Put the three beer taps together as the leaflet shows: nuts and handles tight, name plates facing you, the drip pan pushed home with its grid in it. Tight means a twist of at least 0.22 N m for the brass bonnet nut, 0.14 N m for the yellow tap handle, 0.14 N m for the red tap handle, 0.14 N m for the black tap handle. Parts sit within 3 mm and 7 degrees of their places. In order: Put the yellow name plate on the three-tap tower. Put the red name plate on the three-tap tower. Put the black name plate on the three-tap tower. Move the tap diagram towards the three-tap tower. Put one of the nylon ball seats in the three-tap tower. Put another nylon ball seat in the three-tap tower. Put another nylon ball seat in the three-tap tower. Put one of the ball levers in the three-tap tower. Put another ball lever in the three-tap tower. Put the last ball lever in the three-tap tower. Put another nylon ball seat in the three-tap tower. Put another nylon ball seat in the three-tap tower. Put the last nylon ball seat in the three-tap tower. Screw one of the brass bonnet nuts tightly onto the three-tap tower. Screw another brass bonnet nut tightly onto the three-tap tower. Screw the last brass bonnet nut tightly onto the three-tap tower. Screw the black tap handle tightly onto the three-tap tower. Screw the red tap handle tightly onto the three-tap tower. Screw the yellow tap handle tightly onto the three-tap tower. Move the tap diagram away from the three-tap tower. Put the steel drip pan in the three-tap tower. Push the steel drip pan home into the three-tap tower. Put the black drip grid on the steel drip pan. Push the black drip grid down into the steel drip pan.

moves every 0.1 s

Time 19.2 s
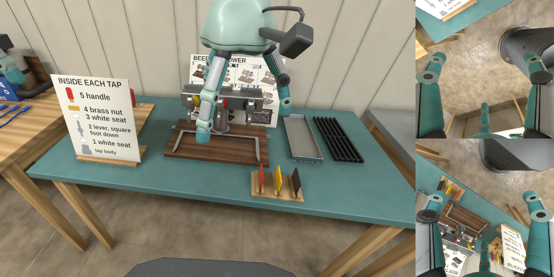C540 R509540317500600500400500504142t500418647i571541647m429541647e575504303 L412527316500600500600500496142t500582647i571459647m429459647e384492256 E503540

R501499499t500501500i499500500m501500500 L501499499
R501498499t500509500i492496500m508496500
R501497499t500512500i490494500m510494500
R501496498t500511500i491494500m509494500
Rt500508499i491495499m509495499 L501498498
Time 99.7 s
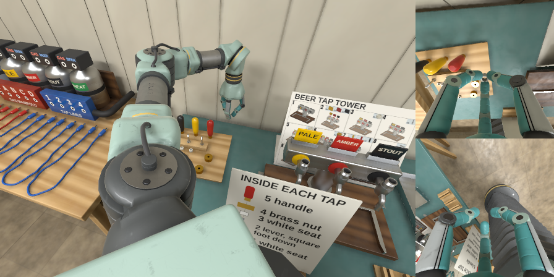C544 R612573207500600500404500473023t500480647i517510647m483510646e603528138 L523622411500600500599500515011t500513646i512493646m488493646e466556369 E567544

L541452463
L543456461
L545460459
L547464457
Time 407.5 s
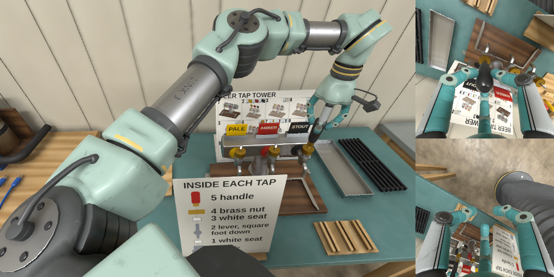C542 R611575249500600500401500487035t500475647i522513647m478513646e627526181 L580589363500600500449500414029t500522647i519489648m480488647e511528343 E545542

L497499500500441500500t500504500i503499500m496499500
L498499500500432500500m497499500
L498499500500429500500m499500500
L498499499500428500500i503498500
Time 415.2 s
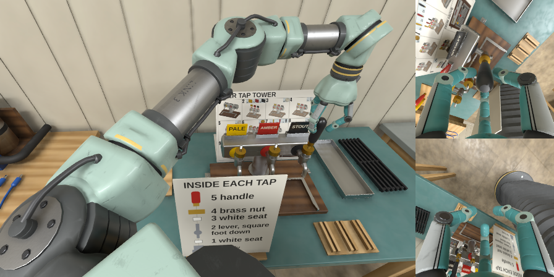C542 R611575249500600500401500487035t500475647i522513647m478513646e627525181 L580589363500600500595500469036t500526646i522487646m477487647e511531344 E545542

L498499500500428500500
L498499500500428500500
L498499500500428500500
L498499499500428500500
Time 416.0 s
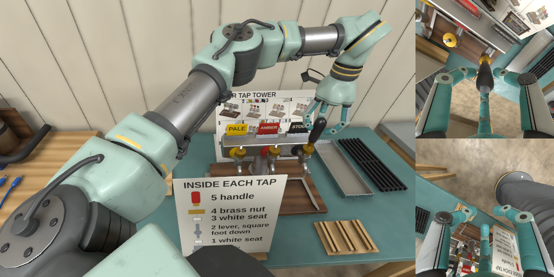C542 R611575249500600500401500487035t500475647i522513647m478513646e627525181 L580589363500600500531500595036t500526646i522487646m477487647e511533345 E545542

L498499499500428500500
L498498500500428500500e504509499
L498499500500428500500
L498499499500428500500
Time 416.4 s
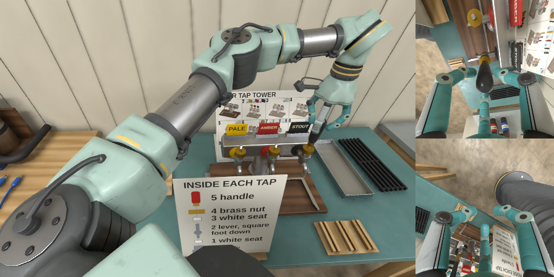C542 R611575249500600500401500487035t500475647i522513647m478513646e627525181 L580589363500600500455500589036t500526646i522487646m477487647e511535345 E545542

L498499499500428500500
L498499499500428500500
L498498500500428500500t500495500i497502500m504503500
L498499500500427500500
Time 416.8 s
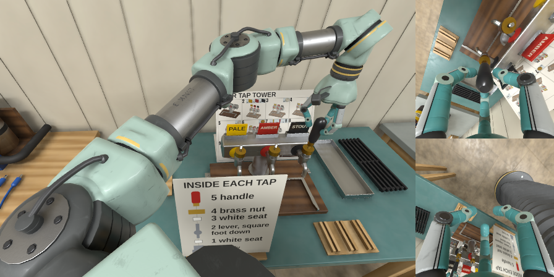C542 R611575249500600500401500487035t500475647i522513647m478513646e627525181 L580589363500600500405500532033t500524646i521488646m479488647e511537345 E545542

L498499499500427500500m504503500
L498499499500428500500t500495500i497502500m504502500
L498499499500452500500t500500501i496502500m501500500
L498499499500495500500t500499500i499500500m502502499
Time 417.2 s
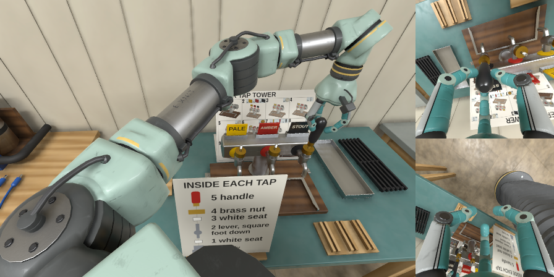C542 R611575249500600500401500487035t500475647i522513647m478513646e627525181 L580589363500600500406500465028t500522647i520489647m481488647e511539346 E545542

L498499499500536500500t500496498i495502498m506505497
L498499499500563499500t500494497i493503497m508506496
L498499499500573499500m509504496
L498499500500576499500t500494497i494505497
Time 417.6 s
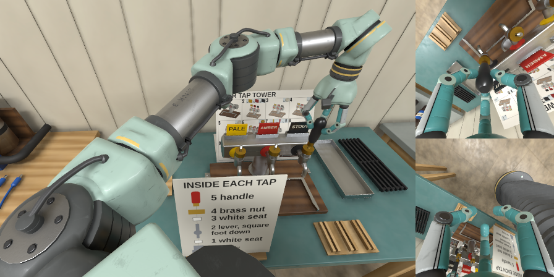C542 R611575249500600500401500487035t500475647i522513647m478513646e627525181 L580589363500600500403500526026t500520646i518488646m481490647e511538346 E545542

L498498499500576500500i494506496m510504496
L498498499500576500500t500493497i492506496m511504495e505497496
L498498499500576500500i492507496m512505495
L498498499500577500500
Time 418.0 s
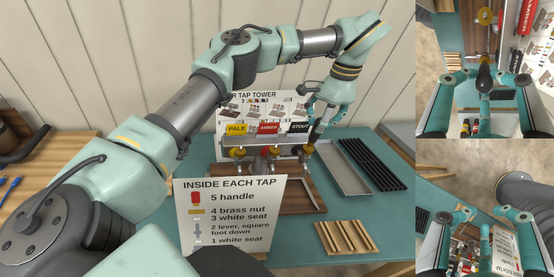C542 R611575249500600500401500487035t500475647i522513647m478513646e627525181 L580589363500600500453500588026t500520646i518489646m481490646e511536345 E545542

L498498499500577500500
L497498499500577500500
L497498499500577499500
L497498499500576499500
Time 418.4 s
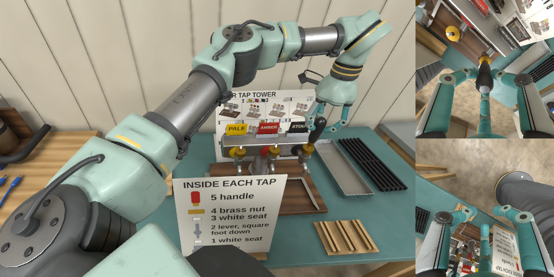C542 R611575249500600500401500487035t500475647i522513647m478513646e627525181 L580589363500600500534500594026t500521646i518490646m481490646e511534345 E545542

L497498499500576499500
L497498499500576500500
L497498499500577500500t500492497m511503496
L498498499500577500500
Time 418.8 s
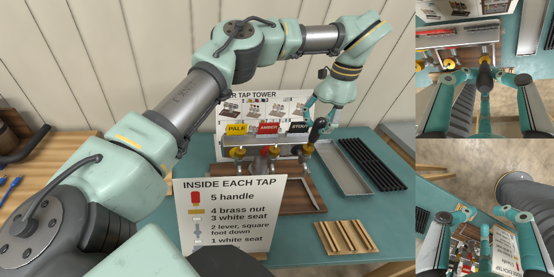C542 R611575249500600500401500487035t500475647i522513647m478513646e627525181 L580589362500600500588500548026t500521646i519490646m482490646e511532344 E545542

L497498500500577500500
L497498500500577500500
L497498500500577499500
L498499500500576499500
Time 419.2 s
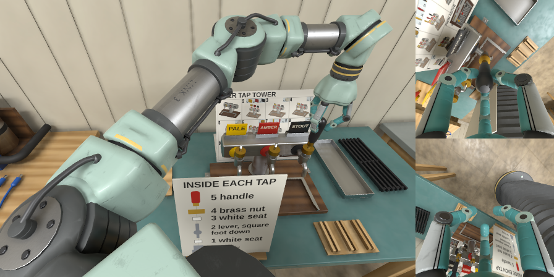C542 R611575249500600500401500487035t500475647i522513647m478513646e627525181 L580589363500600500590500457026t500521646i519490646m482490646e511530344 E545542

L498499500500576500500
L498499500500576500500
L498498499500577500500
L498498500500577500500
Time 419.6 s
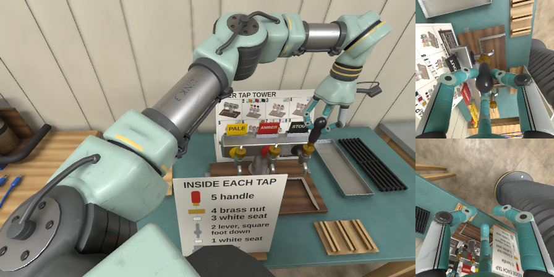C542 R611575249500600500401500487035t500475647i522513647m478513646e627525181 L580589363500600500529500404026t500521646i519490646m482490646e511529343 E545542

L498498500500577500500
L498498499500577500500
L498499499500564499500
L498499499500542499500
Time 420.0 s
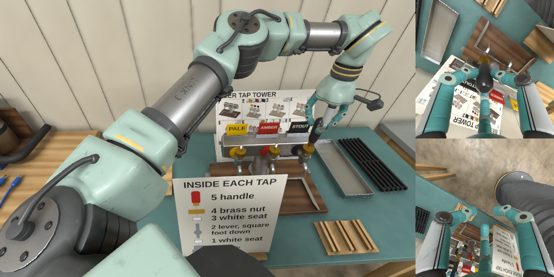C542 R611575249500600500401500487035t500475647i522513647m478513646e627525181 L580589363500600500454500411026t500521646i519490646m482490646e511528343 E545542

hold
Lt500495498i494503497m507503497
L498498499
hold
L498498499500501500500t500496498i495503498m505502498
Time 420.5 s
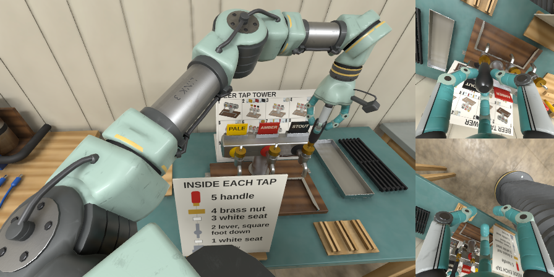C542 R611575249500600500401500487035t500475647i522513647m478513646e627525181 L580589363500600500444500417026t500521646i519489646m482490647e511528343 E545542

L498498499500503500500t500499499i498501499m502501499
L498498499500502500500t500501500i501500500m499500500
L498498499500484500500t500502500i502499500m498499500
L498499499500461500500t500503500i503499500m498498500
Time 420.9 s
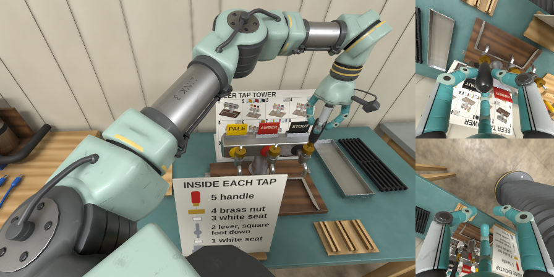C542 R611575249500600500401500487035t500475647i522513647m478513646e627525181 L580589363500600500449500414030t500523646i521488646m480489647e511528343 E545542

L498499499500441500500t500503500i503498500m498498500
L498500499500432500500t500503500i502499500m497498500
L498499500500429500500e504510501
L498499500500428500500
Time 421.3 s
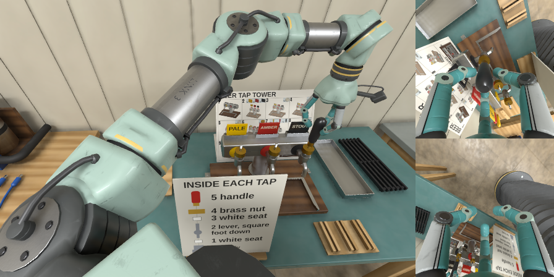C542 R611575249500600500401500487035t500475647i522513647m478513646e627525181 L580589363500600500518500402036t500526646i523487646m477487647e511529343 E545542

L498499500500428500500t500501500
L498499500500428500500
L498499499500428500500
L498499499500428500500
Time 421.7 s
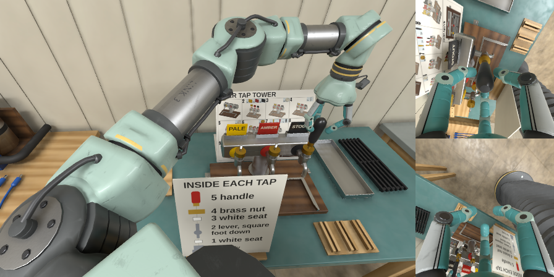C542 R611575249500600500401500487035t500475647i522513647m478513646e627525181 L580589363500600500582500443037t500526646i523487646m477487647e511531344 E545542

L498499499500428500500
L498499499500428500500
L498499500500428500500
L498499500500428500500
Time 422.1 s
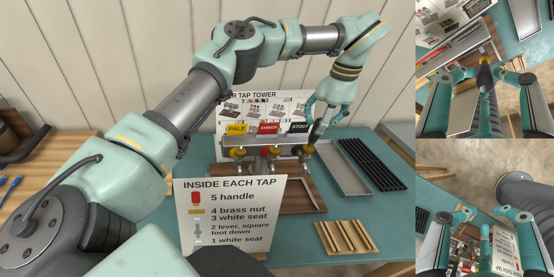C542 R611575249500600500401500487035t500475647i522513647m478513646e627525181 L580589363500600500598500518037t500527646i523487646m477487647e511532344 E545542

L498499500500428500500
L498499499500428500500
L498499499501428500500
L498499499500428500500
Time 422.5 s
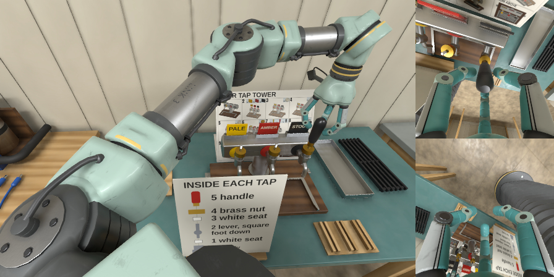C542 R611575249500600500401500487035t500475647i522513647m478513646e627525181 L580589363500600500557500582037t500527646i523487646m477487647e511533345 E545542

L498499499500428500500
L498499499500428500500
L498499499500428500500
L498499500500428500500
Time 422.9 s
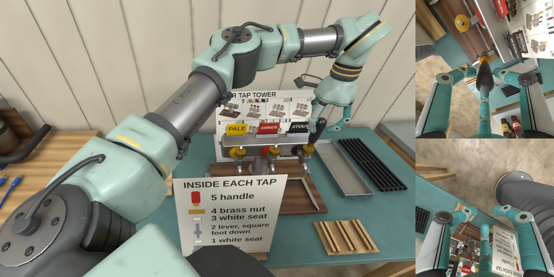C542 R611575249500600500401500487035t500475647i522513647m478513646e627525181 L580589363500600500483500599037t500527646i523487646m477487647e511535345 E545542

L498499499500428500500
L498499500500428500500
L498499499500428500500
L498499499500427500500t500496500i497501500m504502500
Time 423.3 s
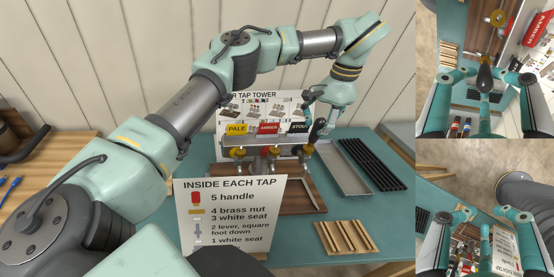C542 R611575249500600500401500487035t500475647i522513647m478513646e627525181 L580590363500600500418500558037t500526646i523487646m477487647e511536345 E545542

L498498499500427500500t500495500i496502500m505503500
L498499499500428500500e505511499
L498499500500428500500t500495500i496502500m505503500
L498499500500436500500t500495500i496502500m501501499
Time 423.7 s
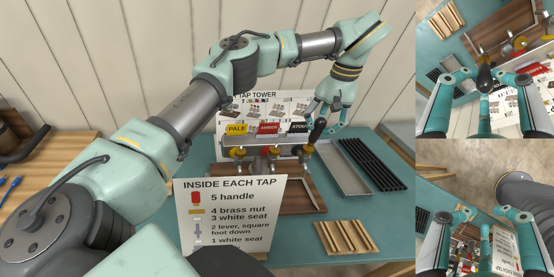C542 R611575249500600500401500487035t500475647i522513647m478513646e627525181 L580589363500600500401500483028t500521647i519489647m481489647e511539346 E545542

L498499500500473500500t500501500i499500500
L498499499500516500500t500497498i496502498m505504497
L498499499500552500500t500494497i492504496m509506496
L498499499500569500500m509505497
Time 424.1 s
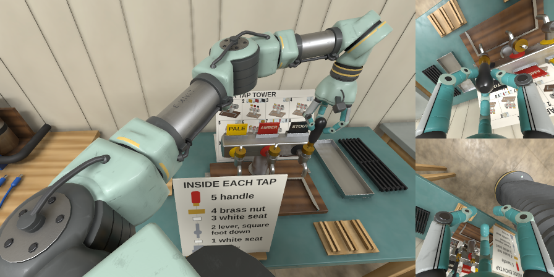C542 R611575249500600500401500487035t500475647i522513647m478513646e627525181 L580590363499600500400499495026t500521646i518489646m481490646e511539346 E545542

L498498499500575499500m509503497
L498498499500576499500i493505497m510503497
L498498499500576500500t500493497i492506496m511504496
L498498499500576500500t500492497i491506496m512504495
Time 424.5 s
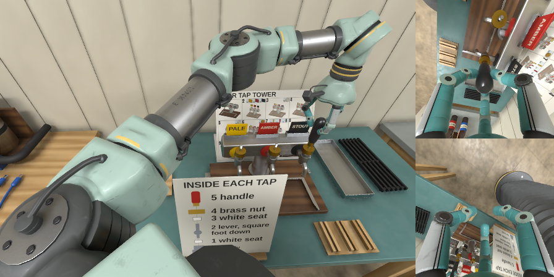C542 R611575249500600500401500487035t500475647i522513647m478513646e627525181 L580590363500600500428500570026t500521646i518489646m481490647e511536345 E545542

L498498499500577500500
L498498499500577500500
L498498499500577500500i491506496
L498498499500576500500
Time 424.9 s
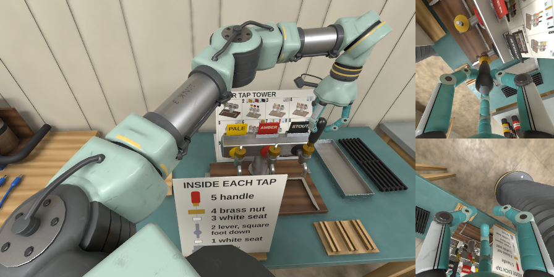C542 R611575249500600500401500487035t500475647i522513647m478513646e627525181 L580590363500600500504500600026t500521646i518489646m482490647e511534345 E545542

L498498499500576500500
L497498499500576500500
L497499499500577500500
L497499499500577500500
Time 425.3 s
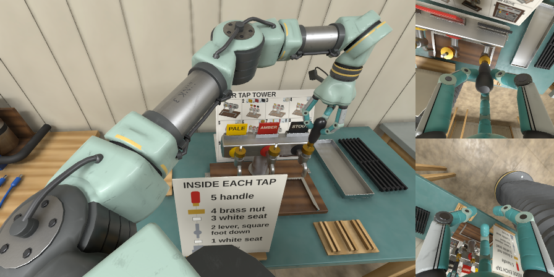C542 R611575249500600500401500487035t500475647i522513647m478513646e627525181 L580590363500600500576500565026t500521646i518490646m482490647e511532344 E545542

L497499499500577500500
L497498499500577500500i491507495m512503495
L498498499500577500500
L497498499500577500500
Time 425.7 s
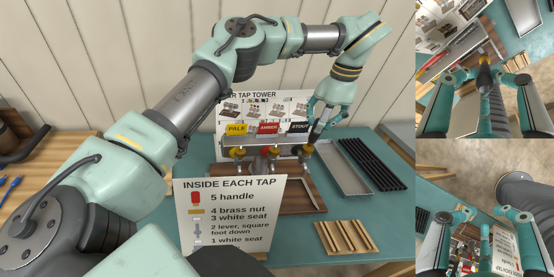C542 R611575249500600500401500487035t500475647i522513647m478513646e627525181 L580590362500600500599500487026t500521646i519490646m482490646e511531344 E545542

L497499499500576500500
L497499500500576500500
L498498500500576500500
L498498500500577500500
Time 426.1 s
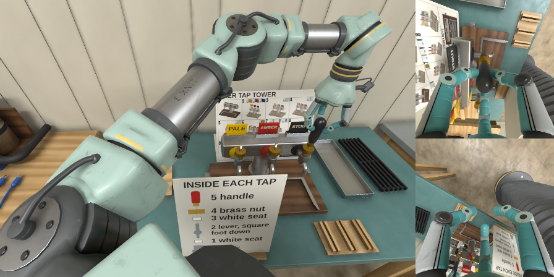C542 R611575249500600500401500487035t500475647i522513647m478513646e627525181 L580590363500600500558500418026t500521646i519490646m483489646e511530343 E545542

L498498500500577500500i489505495m510504496
L498498500500577500500
L498499500500577500500
L498499500500573500500
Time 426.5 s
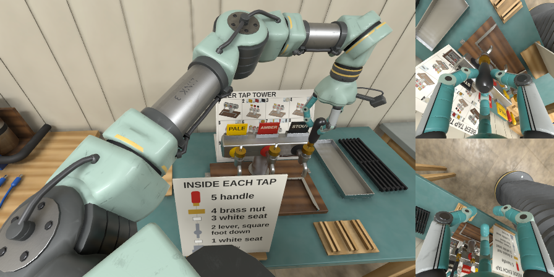C542 R611575249500600500401500487035t500475647i522513647m478513646e627525181 L580590363500600500478500402026t500521646i519490646m482489647e511529343 E545542

L498499499500553500500
L498498499499531500500
Lt500494497i491505496m509503497
Lt500495498i493504497m508502498
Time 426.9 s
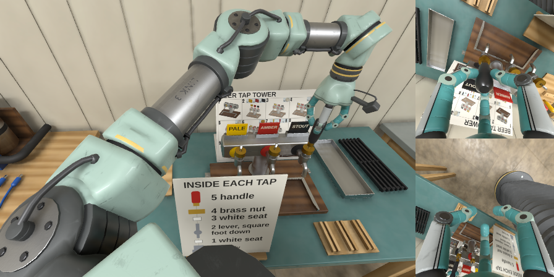C542 R611575249500600500401500487035t500475647i522513647m478513646e627525181 L580590363500600500444500417026t500520646i519490646m482489647e511528343 E545542

Lm508502497
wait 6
L498498499500503500500t500497499i496502499m504501499
L499498499500502500500t500501500i499500500m501500500
L499498499500484500500t500502500i501499500m499499500
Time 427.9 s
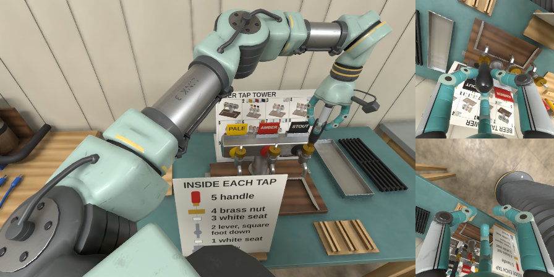C542 R611575249500600500401500487035t500475647i522513647m478513646e627525181 L580590362500600500443499418028t500522647i519489647m481489647e512528343 E545542

L499499499500460500500t500503500i503499500m498498500
L498499499500441500500t500503500i504498500m497498500e502508501
L498499499500432500500t500503500i503499500
L497499499501429500500i501499500m497499500
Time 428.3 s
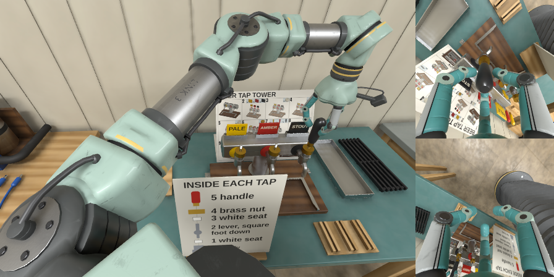C542 R611575249500600500401500487035t500475647i522513647m478513646e627525181 L580590362500600500499500400035t500525647i523487647m478487647e512529343 E545542

L498499500501428500500
L498499500501428500500t500501500m499500499
L498499499500428500500
L498499499500428499500
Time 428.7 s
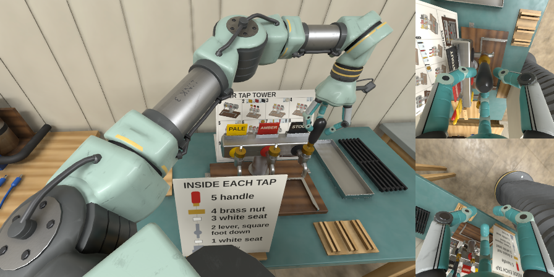C542 R611575249500600500401500487035t500475647i522513647m478513646e627525181 L580590362500600500570500429036t500526647i522487647m477487647e512530343 E545542

L498499499500428500500i501500500
L498499499500428500500
L498499499500428500500
L498499499500428500500
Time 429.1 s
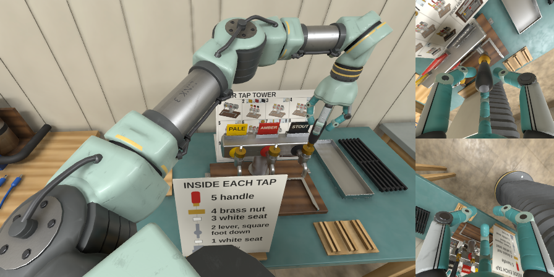C542 R611575249500600500401500487035t500475647i522513647m478513646e627525181 L580590362500600500600500499037t500526647i523487647m477487646e511531344 E545542

L498499500500428500500
L498499500500428500500
L498498500500428500500
L498499499500428500500
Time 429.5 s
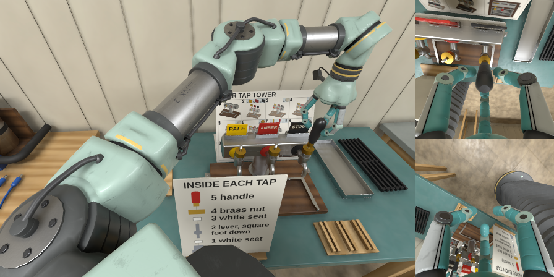C542 R611575249500600500401500487035t500475647i522513647m478513646e627525181 L580590363500600500578500562037t500526647i523487647m477487646e511532344 E545542

L498499499500428500500
L498499499500428500500e504509500
L498499499500428500500
L498499499500428500500
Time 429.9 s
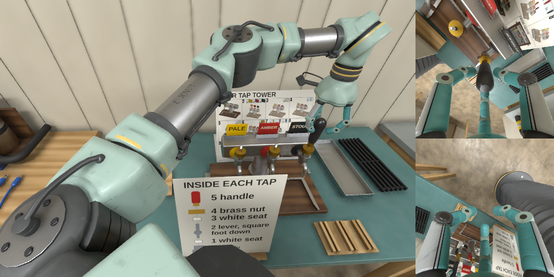C542 R611575249500600500401500487035t500475647i522513647m478513646e627525181 L580590362500600500502500600037t500526647i523487647m477487646e511534345 E545542

L498499499500428500500
L498499500500428500500
L497499500500428500500
L498499499500428500500
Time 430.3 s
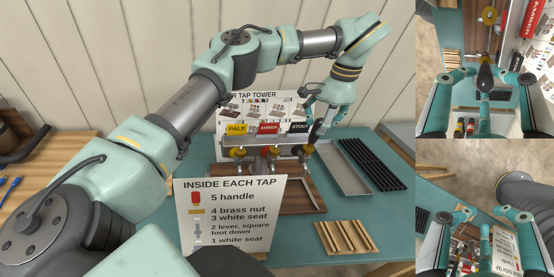C542 R611575249500600500401500487035t500475647i522513647m478513646e627525181 L580590363500600500431500572037t500526647i523487647m477487646e511536345 E545542

L498499499500428500500t500496500i496502500m503502500
L498499499500428500500t500495500i495502500m504502500
L498499499500428500500t500495500i495502500m504502500
L498499500500428500500t500495500i495503500m504502500
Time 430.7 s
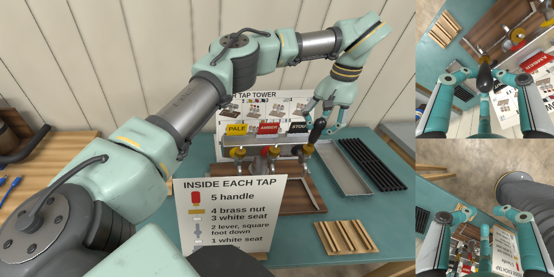C542 R611575249500600500401500487035t500475647i522513647m478513646e627525181 L580590362500600500400500502029t500522647i519489647m480488647e511538346 E545542

L498499499500435500500t500499500i495503500m502501500e506511499
L498499499500471500500t500499499i498501499
L498499499500513500500t500493497i491504495m508506496
L498499500500547500500t500487494i484507491m515510492
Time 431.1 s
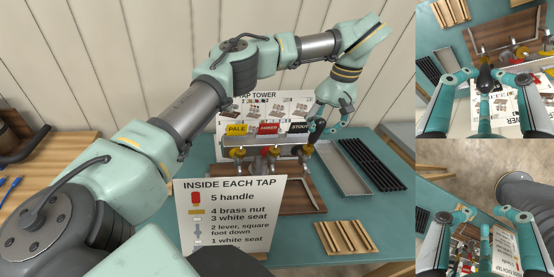C542 R611575249500600500401500487035t500475647i522513647m478513646e627526181 L580590362500600500403500475026t500521646i517490646m480489647e511540346 E545542

L498498500500563500500t500484493i480510489m520512489
L498498500500568500500t500487494i485509492m517509491
L498498500500570500500t500489496i487508494m515508493
L499498500500570499500t500488494i485508492m517509491
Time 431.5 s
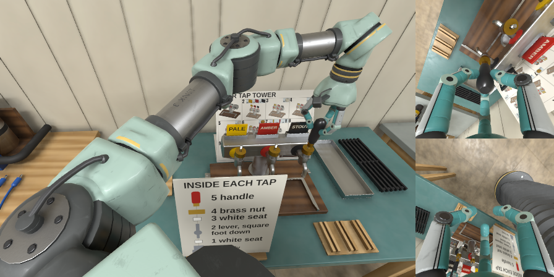C542 R611575249500600500401500487035t500475647i522513647m478513646e627526181 L580590362500600500407499537025t500520646i517490646m481490646e511538346 E545542

L499498500500571499500t500486494i483509491m519510490
L499498500500571500500t500485493i482510490
L499498499500571500500
L499498499500571500500
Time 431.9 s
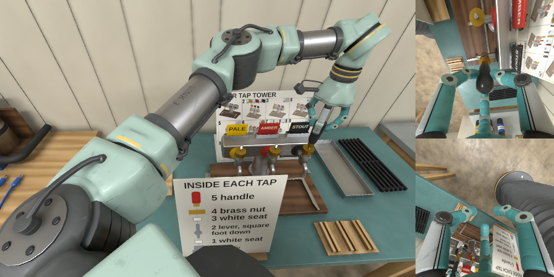C542 R612575249500600500401500487035t500475647i522513647m478513646e628526181 L580590363500600500459500591025t500520646i517490646m481489646e511536345 E545542

L499498499500571500500
L499498499500571500500
L499498498500570500500
L499498498500570500500
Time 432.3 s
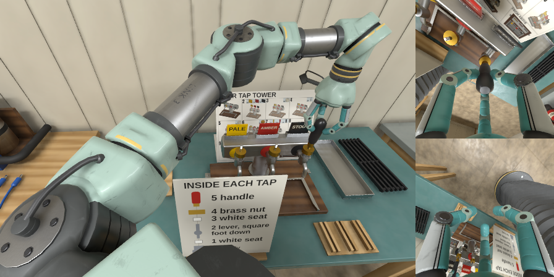C542 R611575249500600500401500487035t500475647i522513647m478513646e628526181 L580590363500600500534500594025t500520646i517490646m481489646e511534345 E545542

L499498498500570500500
L499498498500571500500
L499498498499571500500
L498498498499571500500
